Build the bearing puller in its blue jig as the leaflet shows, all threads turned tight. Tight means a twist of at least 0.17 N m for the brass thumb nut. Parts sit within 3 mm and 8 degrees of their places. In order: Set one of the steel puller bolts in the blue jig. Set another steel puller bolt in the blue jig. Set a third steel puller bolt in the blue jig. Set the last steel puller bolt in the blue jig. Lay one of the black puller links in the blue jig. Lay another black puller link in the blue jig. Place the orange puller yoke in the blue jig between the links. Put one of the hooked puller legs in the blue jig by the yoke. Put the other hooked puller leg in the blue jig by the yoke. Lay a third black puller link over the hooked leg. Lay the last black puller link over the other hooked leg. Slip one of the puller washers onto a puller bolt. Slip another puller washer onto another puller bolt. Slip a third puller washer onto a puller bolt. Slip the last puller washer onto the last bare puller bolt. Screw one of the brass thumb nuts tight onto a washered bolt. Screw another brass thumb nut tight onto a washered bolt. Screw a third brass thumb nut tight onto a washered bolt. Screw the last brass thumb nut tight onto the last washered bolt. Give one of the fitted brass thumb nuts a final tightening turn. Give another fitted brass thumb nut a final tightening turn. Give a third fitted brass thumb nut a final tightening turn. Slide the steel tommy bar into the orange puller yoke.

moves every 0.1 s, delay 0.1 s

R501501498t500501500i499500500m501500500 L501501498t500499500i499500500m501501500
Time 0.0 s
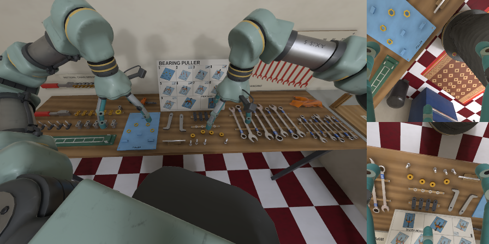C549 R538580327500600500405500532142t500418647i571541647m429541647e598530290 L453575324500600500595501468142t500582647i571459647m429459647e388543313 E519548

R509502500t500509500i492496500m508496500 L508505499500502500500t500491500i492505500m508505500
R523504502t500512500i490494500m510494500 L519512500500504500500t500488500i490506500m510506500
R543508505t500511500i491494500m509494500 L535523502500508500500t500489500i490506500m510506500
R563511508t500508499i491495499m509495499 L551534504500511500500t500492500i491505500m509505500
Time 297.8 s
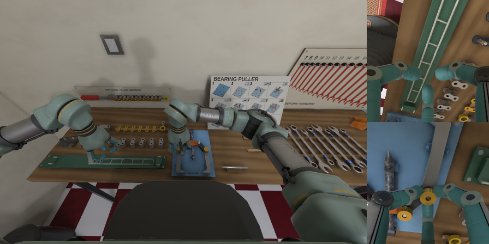C546 R497629327500600500408500538019t500483646i516509646m484509646e566578317 L422617314500600500424500565024t500520633i517490633m483490633e367567268 E500546

hold
hold
hold
R501500498500499500500t500507497i491496495m509494495
R501500498500494500500t500502499i497498499m503498499
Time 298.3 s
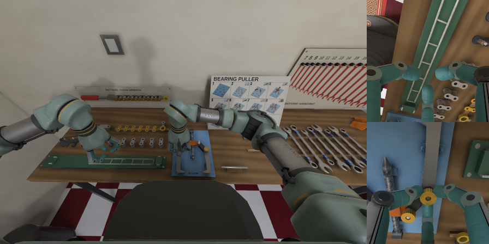C546 R497629327500600500411500545019t500483646i515510646m484508646e566580317 L422617314500600500424500565024t500520633i517490633m483490633e367567268 E500546

R500500498500474500500t500499500i501500500m499500500e497495502
R500500498500451500500t500498500i502501500m498501500
R500500499500432500500t500497500i503502500m498502500
R501500499500423500500t500497500i503502500m498502500
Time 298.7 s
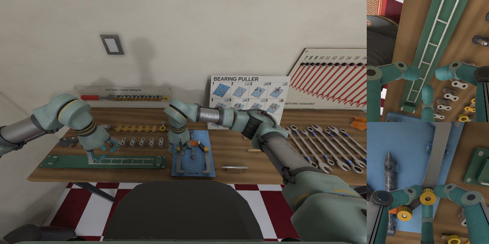C546 R497629327500600500403500525023t500481646i516510646m482509647e566578317 L422617314500600500424500565024t500520633i517490633m483490633e367567268 E500546

R501500499500420500500t500497500i502501500
R501500498500419500500
R501499498500419500500t500498500i501500500m499501500
R501499498500419500500
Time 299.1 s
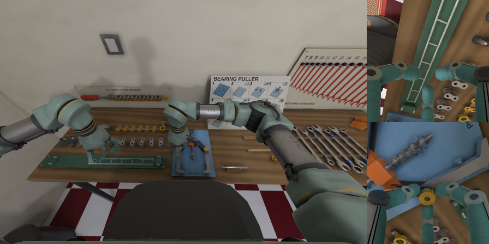C546 R497629327500600500417500445028t500478646i519512646m480511647e567569319 L422617314500600500424500565024t500520633i517490633m483490633e367567268 E500546

R501499499500419500500
R501500499500418500500i501500500e498483502
R501500499500418500500
R501501498500418500500
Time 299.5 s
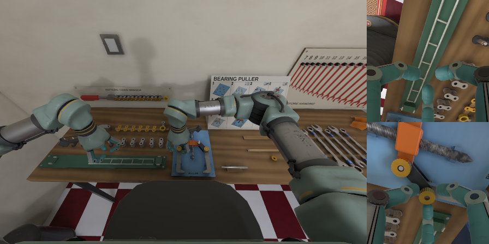C546 R497628327500600500489500401030t500477646i520512646m480512647e566561320 L422617314500600500424500565024t500520633i517490633m483490633e367567268 E500546

R501500498500419500500
R501500498500419500500
R501500498499419500500
R501500498499418500500
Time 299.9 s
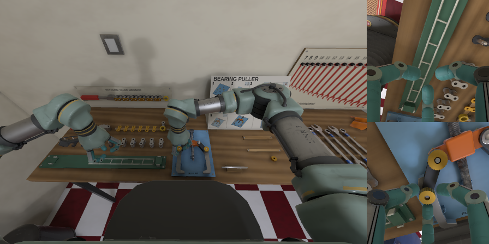C546 R497629327500600500570500428031t500477646i520512646m480512647e565555321 L422617314500600500424500565024t500520633i517490633m483490633e367567268 E500546

R501500499500418500500
R501500499500418500500
R501500499500419500500
R501500498500419500500
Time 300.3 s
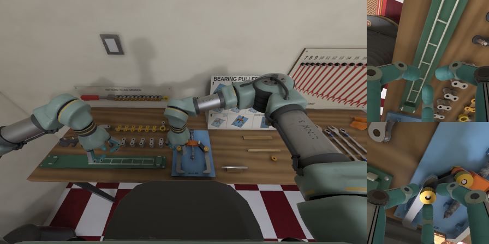C546 R497629327500600500600500508031t500477646i520512646m480512647e564548321 L422617314500600500424500565024t500520633i517490633m483490633e367567268 E500546

R501500498500419500500
R501500498500418500500
R501500498500418500500
R501500498500418500500
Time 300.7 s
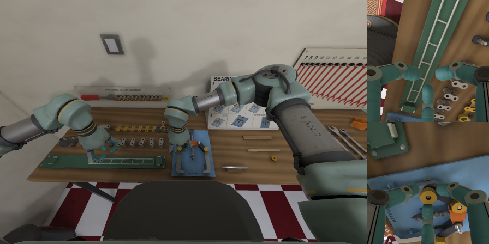C546 R497629327500600500558500582031t500477646i520512646m480512647e562542320 L422617314500600500424500565024t500520633i517490633m483490633e367567268 E500546

R501500498499418500500
R501500498499418500500
R501501499500419500500
R501501499500423500500
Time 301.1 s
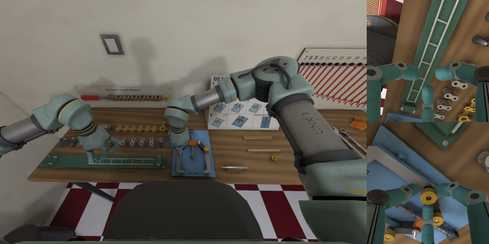C546 R497628327500600500474500596031t500477646i520512646m480512647e560538320 L422617314500600500424500565024t500520633i517490633m483490633e367567268 E500546

R501500498500443500500
R501500498500466500500
hold
hold
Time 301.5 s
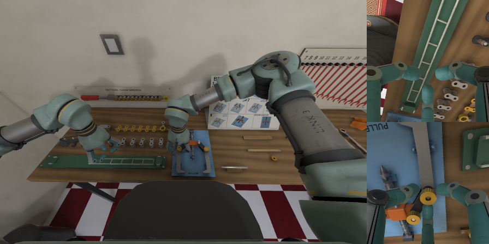C546 R497628327500600500419500558031t500477646i520512646m480512647e559535319 L422617314500600500424500565024t500520633i517490633m483490633e367567268 E500546

hold
hold
R501500498500501500500t500504500i497498500m504498499
R501500498500503500500i496498500m505497499
R501501498500505500500t500505500m505497500
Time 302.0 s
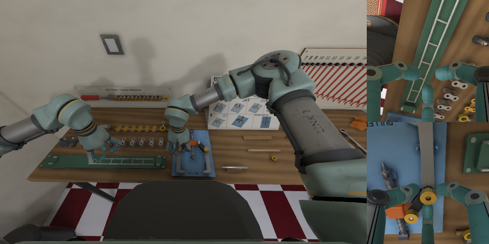C546 R497628327500600500416500555030t500477646i520511646m480511647e559535319 L422617314500600500424500565024t500520633i517490633m483490633e367567268 E500546

R501501498500510500500t500505500i496498500m504498500
R501501498500529500500t500505500i498499500m499500500
R501501498500550500500t500502499i496498498m504498498
R501501498500568500500t500504497i492496496m508495495e504518503
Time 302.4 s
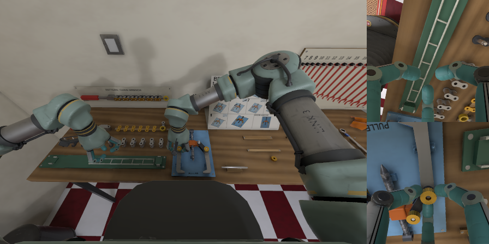C546 R497628327500600500423500563022t500482647i517510647m483510647e559535319 L422617314500600500424500565024t500520633i517490633m483490633e367567268 E500546

R501501499501576500500t500505497i491495495m510494495
R501501498501580500500i492497496
R501500498501581500500i490497496m509493496
R501500498500581500500t500507496i489497495m510493495
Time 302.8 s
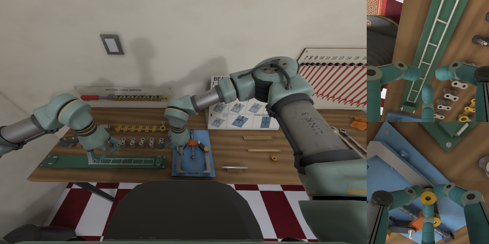C546 R497629327500600500487500599020t500482646i516508646m485510646e560539320 L422617314500600500424500565024t500520633i517490633m483490633e367567268 E500546

R501500498500581500500t500508496i488496494m511492494
R501500498500581500500i488496495
R501500498500581500500e504524502
R501500498501582500500i488497495
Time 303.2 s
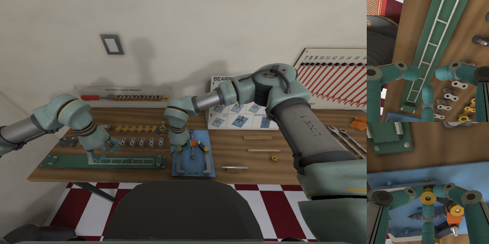C546 R497629327500600500568500574019t500483646i516508645m485510646e562543320 L422617314500600500424500565024t500520633i517490633m483490633e367567268 E500546

R501500498501582500500
R501500498501581500500
R501500498500581500500
R501500498500581500500
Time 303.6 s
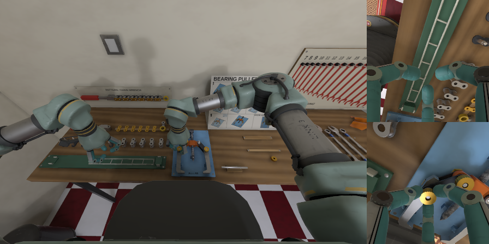C546 R497629327500600500600500495019t500483646i516508646m485509646e564549321 L422617314500600500424500565024t500520633i517490633m483490633e367567268 E500546

R501500498500581500500
R501500498500581500500m510491494
R501500498500581500500
R501500498501581500500
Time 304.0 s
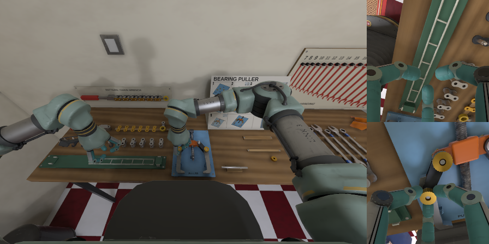C546 R497629327500600500561500421019t500483646i516508646m485509646e565555321 L422617314500600500424500565024t500520633i517490633m483490633e367567268 E500546

R501500498501581500500e500528498
R501500498501581500500
R501500498500582500500
R501500498500582500500
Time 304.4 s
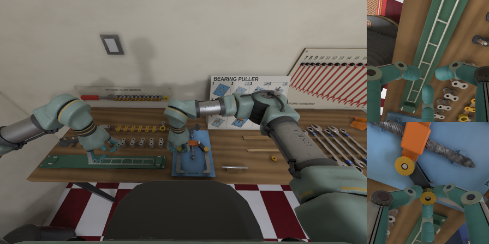C546 R497629327500600500478500402019t500483646i515509646m484508646e567562320 L422617314500600500424500565024t500520633i517490633m483490633e367567268 E500546

R501500498500581500500
R501500498500581500500
R500500498500581500500
R500500498500581500500
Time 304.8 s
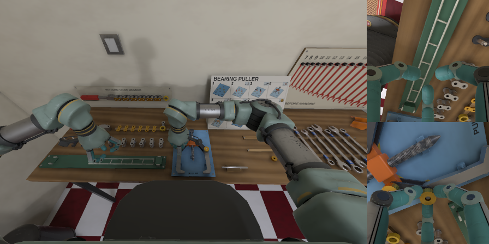C546 R497629327500600500411500454019t500483646i515509646m484508646e567570319 L422617314500600500424500565024t500520633i517490633m483490633e367567268 E500546

R501500498500577500500e494530493
R501500498500557500500
hold
R501500498501514500500
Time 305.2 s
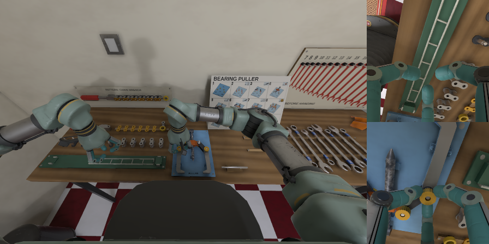C546 R497629327500600500406500533019t500483646i515509646m484508646e566578317 L422617314500600500424500565024t500520633i517490633m483490633e367567268 E500546

Ri489497495m512493494
hold
R501500498500500500500
Rt500506498i492497497m509494496
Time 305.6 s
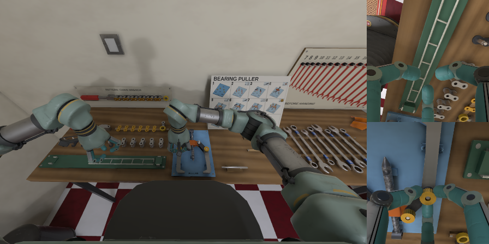C546 R497629327500600500411500545019t500483646i515509646m484509646e566580317 L422617314500600500424500565024t500520633i517490633m483490633e367567268 E500546

R501500498500499500500t500502499i497499499m503498499
R501500498500494500500t500499500i501500500m499500500
R501500498500474500500t500498500i502501500m498501500
R501500499500450500500t500497500i502502500m498501500
R501500499500432500500
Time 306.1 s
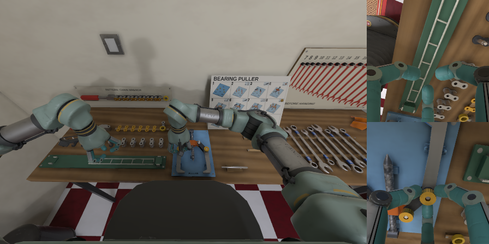C546 R497629327500600500405500533023t500481646i517510646m482510647e566579317 L422617314500600500424500565024t500520633i517490633m483490633e367567268 E500546

R500500499500423500500
R500500499500420500500i501500500m499501500
R501500499500419500500t500499500i502500500
R501500498500419500500t500498501m499501500
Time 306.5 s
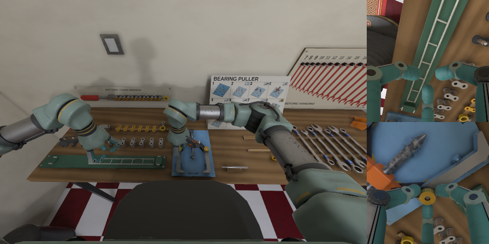C546 R497629327500600500411500454027t500479646i518511646m481510647e567571319 L422617314500600500424500565024t500520633i517490633m483490633e367567268 E500546

R501500498500419500500m499501500
R501500498500419500500i501501501
R501500498500419500500t500499500
R501500499500419500500
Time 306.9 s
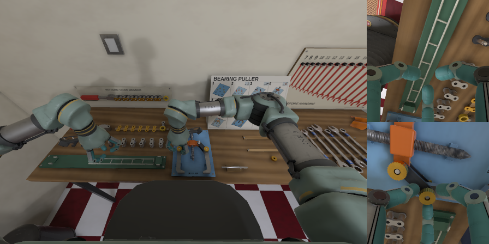C546 R497629327500600500479500402030t500477647i520511646m480511647e567563320 L422617314500600500424500565024t500520633i517490633m483490633e367567268 E500546

R501500499500419500500
R501500499500418500500
R501500498500418500500e493485501
R501500498500418500500
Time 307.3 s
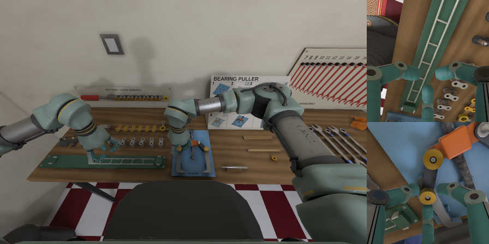C546 R497629327500600500561500421031t500476647i520512647m480511647e566555321 L422617314500600500424500565024t500520633i517490633m483490633e367567268 E500546

R501500498500419500500
R501500499500419500500
R501500498500419500500
R501500498500419500500
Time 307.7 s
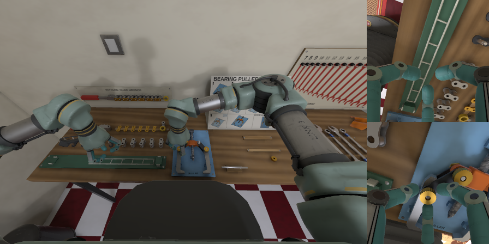C546 R497629327500600500600500497031t500476647i520512647m480511647e564549321 L422617314500600500424500565024t500520633i517490633m483490633e367567268 E500546

R501500498500419500500
R501500498500418500500
R501500499500418500500
R501500499500418500500
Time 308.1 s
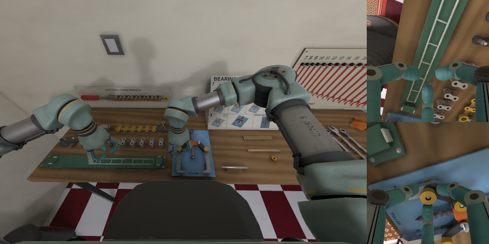C546 R497629327500600500566500575031t500476647i520512647m480511647e562543321 L422617314500600500424500565024t500520633i517490633m483490633e367567268 E500546

R501500499500419500500
R501500498500419500500
R501500498500419500500
R501500498500418500500
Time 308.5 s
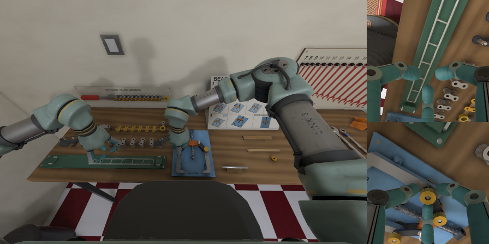C546 R497629327500600500485500599031t500476647i520512647m480511647e560539320 L422617314500600500424500565024t500520633i517490633m483490633e367567268 E500546

R501500498500422500500
R501500498500443500500
R501501498500467500500
R501501498500486500500
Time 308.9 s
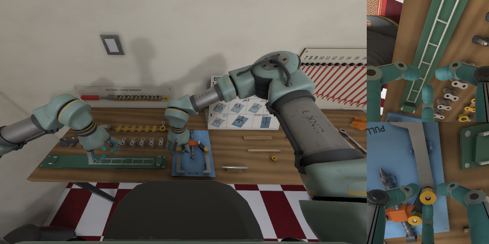C546 R497629327500600500421500561031t500476647i520512647m480511647e559535319 L422617314500600500424500565024t500520633i517490633m483490633e367567268 E500546

hold
R501500498
hold
Rt500504500i496497500m504498500
R501500498500501500500t500505500i495497500m505498500
